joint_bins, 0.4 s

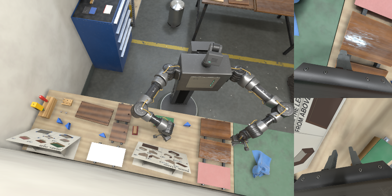R joints 97 37 -113 110 -71 -4 37, 491 -273 78, 4 -2 -100, -82 -57 -2, 37. L joints 96 43 -108 107 -70 -10 -32, 544 299 104, 21 -1 -98, -9 -100 -1, 0. Torso joints 732. Base. Camera 768 -419 1518, -40 0 -92, -2 100 1

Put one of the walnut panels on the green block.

125 77 130 101 131 134 102 60 124 118 126 92 131 145 100 1 128 128 128 128
